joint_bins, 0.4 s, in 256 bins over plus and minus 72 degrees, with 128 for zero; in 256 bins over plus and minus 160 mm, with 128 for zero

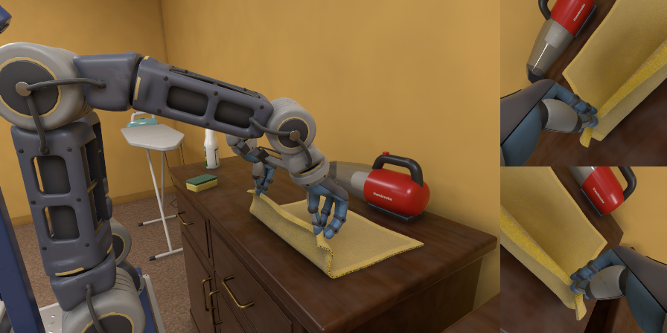R joints -4 -6 -22 115 9 43 -22, 578 -230 82, -15 0 -99, 99 -2 -15, 0, tips 11 36 104, 18 44 106, 3 44 105, -11 38 102. L joints 15 -4 34 113 -9 44 24, 584 1 82, -15 0 -99, -99 2 15, 0, tips 12 -34 105, 19 -43 106, 3 -42 105, -11 -38 102. Torso joints 315. Camera 253 -606 348, 43 86 -28, 89 -46 -5

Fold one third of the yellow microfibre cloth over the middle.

129 152 128 110 135 135 126 0 128 128 128 128 128 128 128 128 128 128 128 128 123 154 128 109 113 137 136 0 128 128 128 128 128 128 128 128 128 128 128 128 128
